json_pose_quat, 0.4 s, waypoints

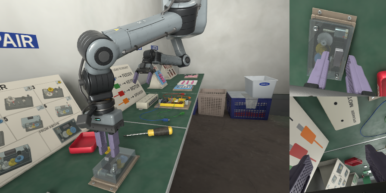R 292 49 160, 35 51 -79, -82 58 0, 94. L 412 639 61, 0 0 -100, 90 -44 0, 32. Base. Camera 309 1042 320, -3 -97 -25, -100 5 -7
{"right": {"position": [0.292, 0.049, 0.160], "rotation": [0.290, -0.435, 0.839, 0.151], "gripper": 0.094}, "left": {"position": [0.412, 0.639, 0.061], "rotation": [0.000, 0.848, 0.530, -0.003], "gripper": 0.032}, "base": [0.000, 0.000, 0.000]}

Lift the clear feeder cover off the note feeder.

{"right": {"position": [0.291, 0.049, 0.160], "rotation": [0.289, -0.435, 0.839, 0.151]}, "left": {"position": [0.413, 0.639, 0.050], "rotation": [-0.002, 0.848, 0.531, 0.000], "gripper": 0.000}}
